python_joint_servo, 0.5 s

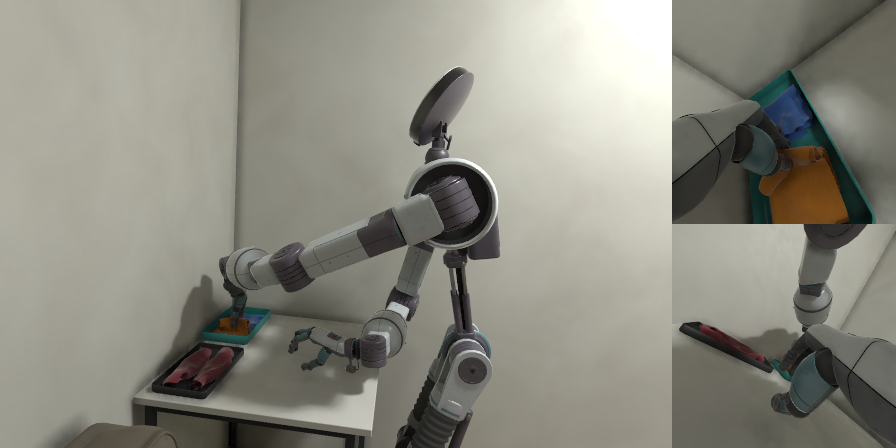R joints 22 21 -81 111 -68 -98 90, 427 42 63, 69 -20 -70, 67 -20 72, 44, tips 21 26 154, 30 90 155, 6 90 155. L joints 72 -4 -77 45 -110 56 141, 759 -229 45, 7 22 -97, -15 97 20, 0, tips 22 -48 155, 34 -65 156, 6 -63 155. Torso joints 552. Base. Camera 112 1401 704, 16 -98 -14, -98 -17 6
right.servo_j([0.391, 0.363, -1.411, 1.929, -1.189, -1.711, 1.565])
right.gripper.move(0.044)
right.move_thumb(0.021, 0.026, 0.154)
right.move_index(0.030, 0.090, 0.155)
right.move_middle(0.006, 0.090, 0.155)
left.servo_j([1.251, -0.074, -1.338, 0.783, -1.920, 0.979, 2.452])
left.gripper.move(0.000)
left.move_thumb(0.022, -0.048, 0.155)
left.move_index(0.034, -0.065, 0.156)
left.move_middle(0.006, -0.063, 0.155)
torso.move(0.552)
base.move(0.000, 0.000, 0.000)

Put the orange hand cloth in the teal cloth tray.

right.servo_j([0.392, 0.363, -1.411, 1.930, -1.190, -1.711, 1.564])
left.servo_j([1.289, -0.096, -1.420, 0.746, -1.838, 0.942, 2.455])
left.move_thumb(0.025, -0.077, 0.144)
left.move_index(0.029, -0.046, 0.148)
left.move_middle(0.007, -0.055, 0.151)
